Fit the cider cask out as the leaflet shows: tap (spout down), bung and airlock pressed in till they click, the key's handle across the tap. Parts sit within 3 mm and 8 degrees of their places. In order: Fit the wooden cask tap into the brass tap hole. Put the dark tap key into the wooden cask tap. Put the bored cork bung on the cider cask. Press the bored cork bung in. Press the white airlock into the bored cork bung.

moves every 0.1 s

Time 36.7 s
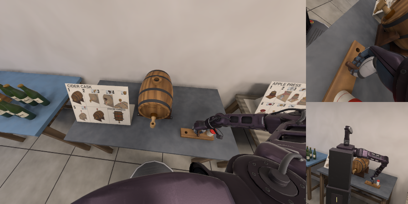C554 R576668309520598494406521527012t512523605i520547606m505548605r492534556l482533550e606565276

Rt502519494i498494497m500493497l500500498
R499497500t502518494i498492496m500492496r500500497
R499488499m499492496l501500498
R499477499i499491497r500500498l501500498e507483493
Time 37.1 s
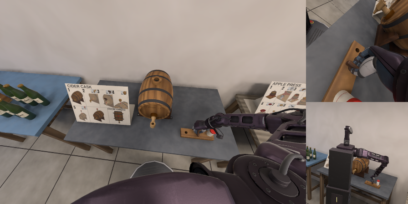C554 R576666309520598494406521527008t513527604i519548605m506548605r492534553l482533548e607564275

R498468499r500500498e509479489
R494464499500498500500r500500498l500500498
R482464498500489500500
R468466497500479500500r500500498l500500498
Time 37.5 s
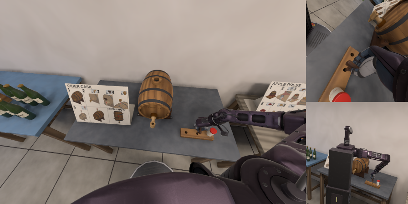C554 R573653309520598495405521523008t513527604i520548605m505548605r492533551l482533546e610557270

R455471497500471500500
R448476496500467500500
R445478496499465500500r500501498l500501499
R445479496499465500500
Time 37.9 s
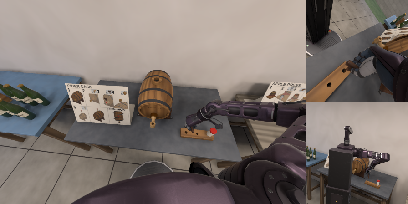C554 R557644308521598503403521487008t513527604i520548605m505548605r492533549l482533544e607556278

R445479495499465500500e473496543
R445479496500465500500
R446480499500465500500
R446481501499465500500
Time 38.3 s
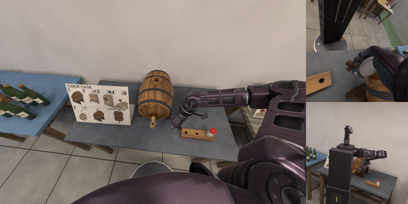C554 R533635307517598513424521438008t513527604i520548605m505548605r492534548l482534544e594555295

R446482505499465500500r499501499l500501499
R446483508500465500500
R446485512500465501500
R449487513500467501500
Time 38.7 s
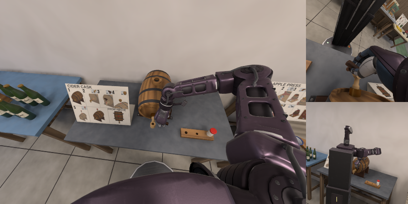C554 R512628310509598519462521410008t513527604i520548605m505548605r491535547l482535543e573554311

R458495511500473500500
R471503507500481500500
R485508503500490500500e478502506
R495507500e492502502
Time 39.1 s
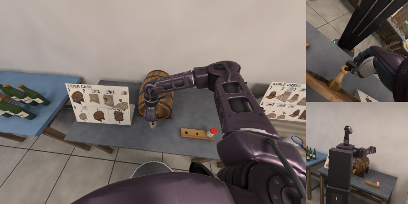C554 R500628314503598520489520403008t513527604i520548605m505548605r491535547l482535543e557555317

R499505499e499502500
R500503499e500501500
Rt501515495i498491496r500501500
R499500499
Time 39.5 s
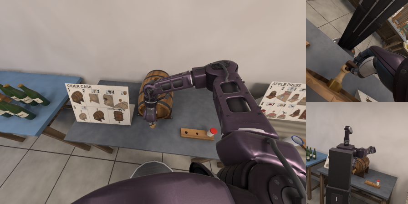C554 R500630314502598520489520403008t513527604i520548605m505548605r491535547l482535543e556555317

hold
hold
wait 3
R500500498
hold
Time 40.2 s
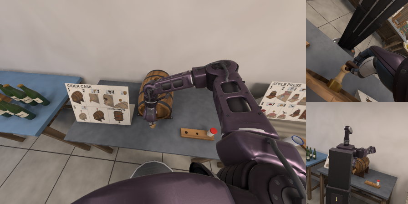C554 R500629314503598520489520403008t512527604i520548605m505548605r491536547l482535543e557554317

hold
hold
R499500499500500501500
R500500499499501501500
R500501499498501502500
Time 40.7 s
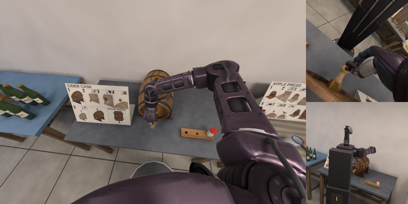C554 R500630314502598519488519403008t512527604i520548605m505548605r491536547l482535543e557555317

R500501500497501502500
R500501500498500502500
R500501500498500502500
R500501499498501502500
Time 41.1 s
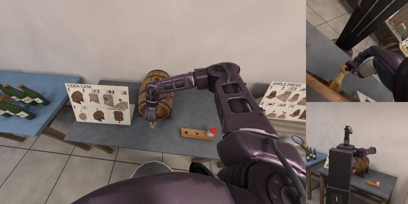C554 R500630314499599516487516402008t512527604i520548605m505548605r491536547l482535543e558556316

R500502499498501502500
R500504499
R500506499499500501500
R499508499
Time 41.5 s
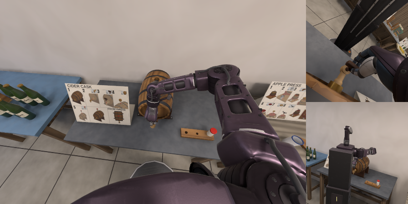C554 R501632314497599514486513402008t512527604i520548605m505548605r491536547l482535543e559558316

R499510499
R499513499
R499515499
R499513499
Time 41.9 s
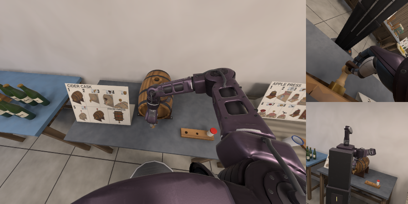C554 R500638314497599514486513402008t512527604i520548605m505548605r491536547l482535543e558561315

R499510499
hold
R499502499
hold
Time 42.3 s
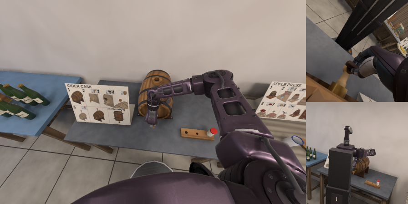C554 R500640314497599514486513402008t512527604i520547605m505548605r491536547l482535543e558563315

hold
Rt501508498i499495498m500496498
Rt500501500i500500501m500499500
Rt500498500i500502500m500502500
Rt500496500i500504500m500504500
Rt500490500i500512500m500512500r500500501l500500501
Rt501478500i500525500m500523500r500499504l501498502
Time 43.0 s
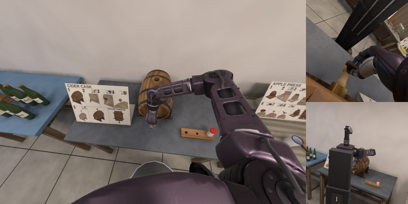C554 R500640314497599514486513402018t512522604i520552605m505553605r491536547l482535543e558563315

R499499499t501480500i500524500m500523500r500499503l500498504
Rm500516500r500499505l500499503
Rr500499504l500500502
Rr500499504l501500504
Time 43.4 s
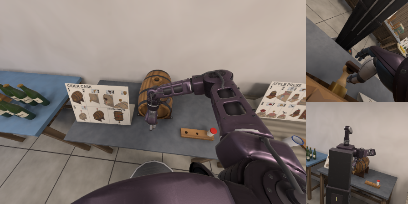C554 R500639314497599514486513402060t513503604i521576605m505576605r491534553l482533547e558563315

hold
Ri499500500r500500502l501499502
Rl500500501
hold
R499497499
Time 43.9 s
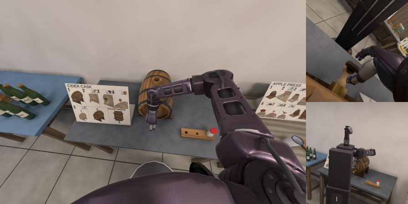C554 R500639314497599514486513402061t513502604i520576605m505576605r492534556l482533550e558563315

R499494499
R500489499
R500485499
R502476497500502500500
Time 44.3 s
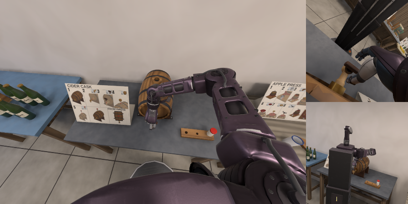C554 R500637314497599514486513402061t513502604i520576605m505576605r492534556l482533550e559560315

R506464494500504500500
R517455487501511501500
R530453481502520503500
R539454487503527504500
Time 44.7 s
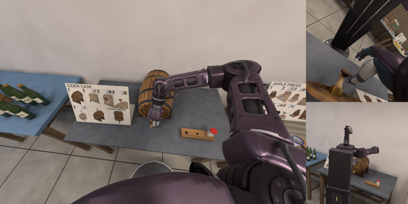C554 R507620310497599516472515405061t513502604i520576605m505576605r492534556l482533550e572551311

R541454505503530504500
R539454525503531504500
R534455536502530503500
R533456541502529503500
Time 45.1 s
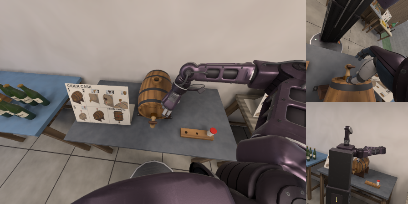C554 R522602317499598521436516425061t513502604i520576605m505576605r492534556l482533550e592543298

R533456543503529503500
R531460539503527503500
R526466532503522502500
R518475524502516502500e507492490
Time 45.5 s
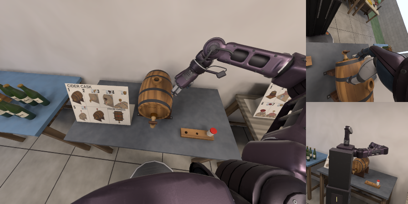C554 R535586333503597524413514453061t513502604i520576605m505576605r492534556l482533550e599539290

R510484514502510501500
R504492507501505500500
R501497502
hold
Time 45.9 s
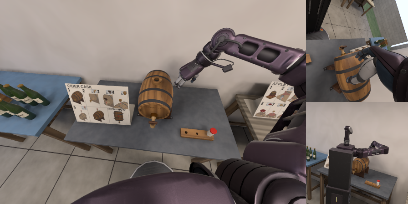C554 R538582337504597525409514462061t513502604i520576605m505576605r492534556l482533550e600538288

hold
B502501503
B507503510
B514507521
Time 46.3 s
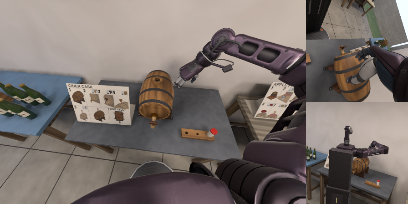C554 R538582337504597525409514462061t513502604i520576605m505576605r492534556l482533550e599538290

B521511533
B528515544
B535519553
B540522561
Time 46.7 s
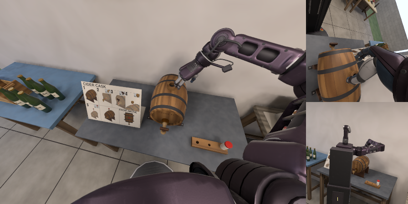C554 R537582337504597526409514462061t513502604i520576605m505576605r492534556l482533550e599538289

B544524568
R499500500 B548527575
B549528577
R499499499500501500500 B551530581
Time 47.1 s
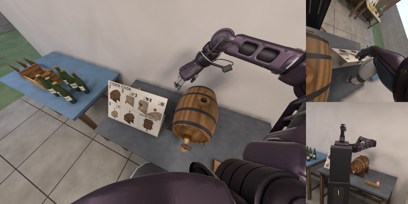C554 R538582337504597525409514462061t513502604i520576605m505576605r492534556l482533550e599538288

R498499499 B551530581
B550529579
B549528577
B546526571
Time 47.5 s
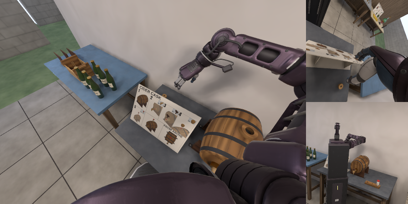C554 R538582337504597525408514462061t513502604i520576605m505576605r492534556l482533550e600538288

B541523564
B537520557
B531516548
B525513538
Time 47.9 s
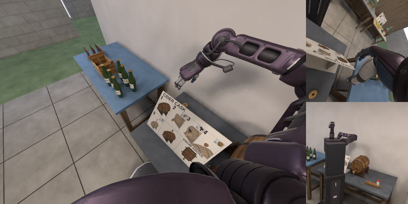C554 R538582336504597525408514463061t513502604i520576605m505576605r492534556l482533550e601538287

B518509528
B510505516
hold
hold
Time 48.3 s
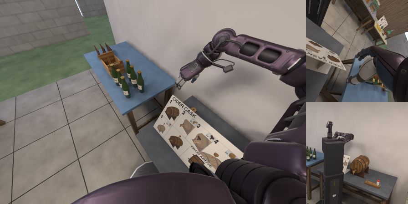C554 R539582336504597525408514463061t513502604i520576605m505576605r492534556l482533550e601538287

hold
hold
hold
R506510504500506500500
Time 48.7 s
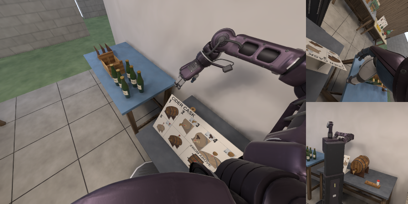C554 R538582337504597525408514463061t513502604i520576605m505576605r492534556l482533550e600538288

R517520507500512501500
R529533512499519503500
R536542515499524504500
R538549517499528503500
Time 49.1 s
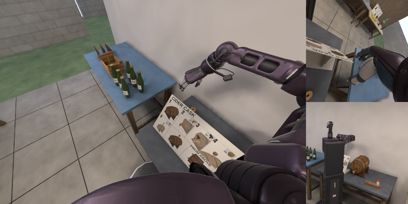C554 R548594342506597522402510484061t513502604i520576605m505576605r492534556l482533550e604543284

R536551517500528503500
R534553516500528503500
R532555515500528503500
R529557514500528503500
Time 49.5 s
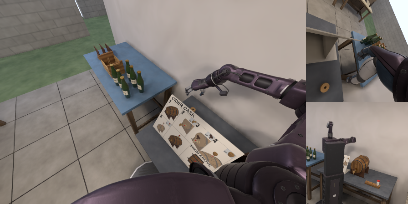C554 R562615348510598518403506522061t513502604i520576605m505576605r492534556l482533550e606550280

R527559513500529503500
R525561512500529503500e492518511
R525560512500528503500
R525560512500528503500
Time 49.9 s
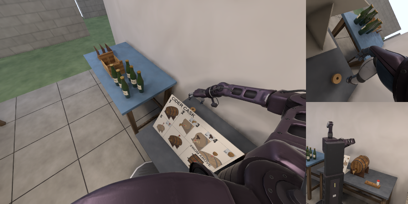C554 R573639353511599512418502557061t513502604i520576605m505576605r492534556l482533550e603557284

R524559512500527503500
R518552509500522502500
R511541506500515501500
R504526503
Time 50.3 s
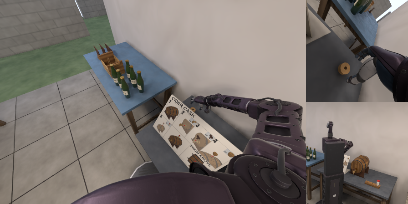C554 R581659356511599508439501579061t513502604i520576605m505576605r492534556l482533550e597571287

R500514500501503500500
R498505499
R499502500
hold
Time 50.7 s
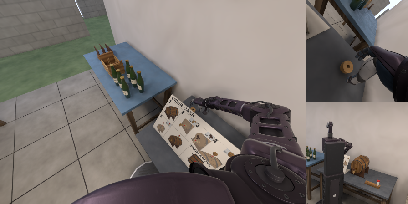C554 R582664357511599508441500581061t513502604i520576605m505576605r492534556l482533550e595575288

hold
hold
R498498499
hold
R497503501
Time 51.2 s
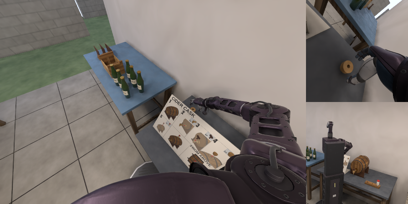C554 R582664357511599508441500580061t513502604i520576605m505576605r492534556l482533550e595575287

R494511503500499500500
R492518503
R495521501
R498518500
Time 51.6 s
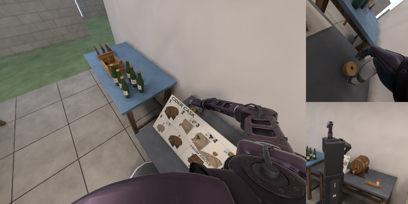C554 R580670358511599508440500580061t513502604i520576605m505576605r492534556l482533550e591581288

R499512499
R499506499
hold
R499500499
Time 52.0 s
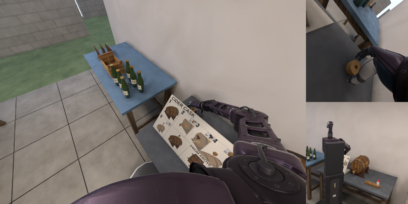C554 R580673358511599508440500580061t513502604i520576605m505576605r492534556l482533550e588585288

hold
hold
Rt500506500i500494500m500495500
hold
Rt500506500m500495500
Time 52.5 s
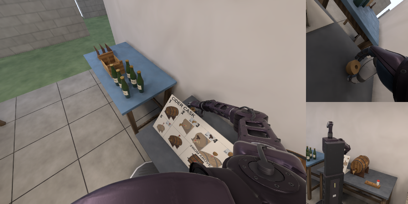C554 R580673358511599508440500580052t513507604i520571605m505572605r492534556l482533550e588585288

Rt500505500i500495500m500495500
Rt500505500i500495500m500495500
Rt500505500i500495500m500495500
Rt500504500i500495500m500495500
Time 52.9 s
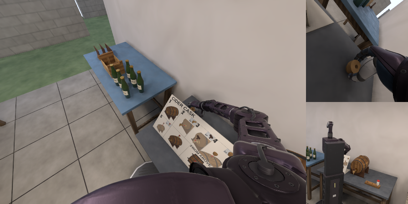C554 R580673358511599508440500580041t513512604i520566605m505566605r492534556l482533550e588585288

Rt500504500i500495500m500495500
Rt500504500i500495500m500495500
Rt500499500i500495500m501495500
Rt500504500i500499500m500499500
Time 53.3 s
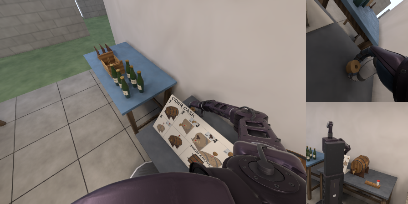C554 R580673358511599508440500580037t513513605i520562605m505563606r492534556l482533550e588585288

Rt501512498i500497499m500496498r500500498l500500498
Rt501520496i499494498m500494497
Rt501519496i499492498m500493497r500500497l501500498
R499492500t501518496i499490498m500491497l501501498
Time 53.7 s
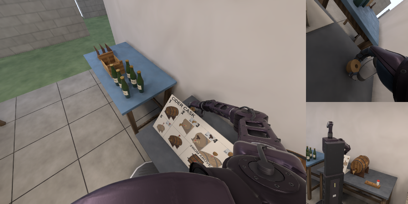C554 R580673358511599508440500580035t513515604i520562605m505563605r492534553l482533548e588585288

R499480500m500491498r500500498
R500465501r500500498l500500498
R501453501r500500498l500500498
R503443502
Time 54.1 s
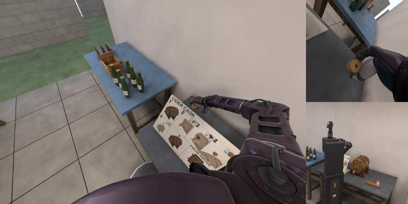C554 R580659359511599509440500580034t513515604i520562605m505562605r492534551l482534546e594573289

R504436502500499500500r500500498l500500498
R505431503
R505430503499499500500
R505429504499499500500r500501498l500501499e515469482
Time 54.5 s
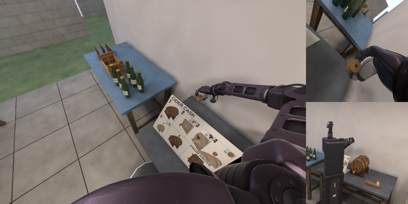C554 R582636360511599509439500579034t513515604i520562605m505562605r492534549l482534544e601553286

R506429504
R507429504500499500500
R506429504500498500500
R505429505
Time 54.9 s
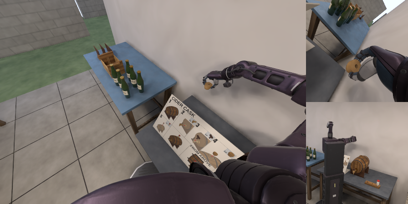C554 R585605362511599509438499578034t513515604i520562605m505562605r492534548l482535543e606545279

R505429505
R505434505499499500500
R504444504
R502459503
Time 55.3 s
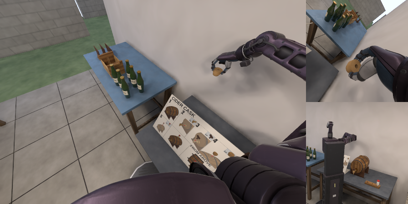C554 R588582364510599509437500578034t513515604i520562605m505562605r492534548l482535543e606539278

R501475501500499500500
R500486500
hold
hold
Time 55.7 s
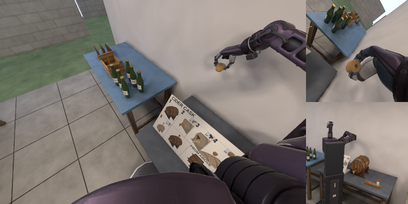C554 R588577364510599509436500577034t513515604i520562605m505562605r492534548l482535543e606538278

hold
Rt502518497r500501499l500501499
hold
B498501497
B490504487
